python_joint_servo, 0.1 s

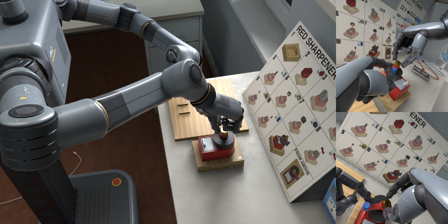R joints 104 94 -112 129 61 -52 74, 564 -274 1003, -1 0 -100, 99 -11 -1, 9, tips 16 28 124, 25 64 125, 6 44 72, -13 40 64. L joints 53 31 -60 86 -84 25 -145, 504 -199 969, -36 -80 -47, -91 41 0, 0, tips 35 -77 94, 30 -110 121, 6 -40 65, -13 -37 60. Torso joints 624. Base. Camera 389 -865 1690, 3 70 -71, 99 -12 -7
right.servo_j([1.821, 1.647, -1.957, 2.251, 1.058, -0.913, 1.296])
right.gripper.move(0.009)
right.move_thumb(0.016, 0.028, 0.124)
right.move_index(0.025, 0.064, 0.125)
right.move_middle(0.006, 0.044, 0.072)
right.move_ring(-0.013, 0.040, 0.064)
left.servo_j([0.929, 0.546, -1.055, 1.497, -1.475, 0.440, -2.535])
left.gripper.move(0.000)
left.move_thumb(0.035, -0.077, 0.094)
left.move_index(0.030, -0.110, 0.121)
left.move_middle(0.006, -0.040, 0.065)
left.move_ring(-0.013, -0.037, 0.060)
torso.move(0.624)
base.move(0.000, 0.000, 0.000)

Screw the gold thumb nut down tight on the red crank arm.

right.servo_j([1.838, 1.690, -1.964, 2.192, 1.315, -0.689, 0.741])
right.move_thumb(0.017, 0.029, 0.124)
right.move_index(0.025, 0.065, 0.125)
right.move_middle(0.006, 0.044, 0.074)
right.move_ring(-0.013, 0.040, 0.066)
left.servo_j([0.929, 0.546, -1.054, 1.496, -1.473, 0.441, -2.536])
left.move_index(0.029, -0.109, 0.121)
